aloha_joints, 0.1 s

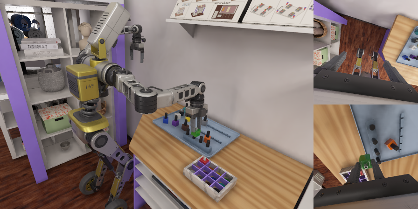R joints 86 111 -86 109 -97 91 93, 245 -572 133, -2 -15 -99, 99 -10 0, 32. L joints 128 30 -98 97 -56 97 -114, 391 101 335, 0 0 -100, 0 -100 0, 110. Torso joints 378. Base. Camera -452 -981 628, 64 64 -43, 72 -69 5
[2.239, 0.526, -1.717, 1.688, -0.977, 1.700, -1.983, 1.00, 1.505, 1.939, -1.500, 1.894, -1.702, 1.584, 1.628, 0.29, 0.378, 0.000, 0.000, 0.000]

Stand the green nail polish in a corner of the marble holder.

[2.239, 0.526, -1.717, 1.687, -0.977, 1.700, -1.983, 1.00, 1.505, 1.956, -1.511, 1.730, -1.701, 1.547, 1.440, 0.20, 0.378, 0.000, 0.000, 0.000]
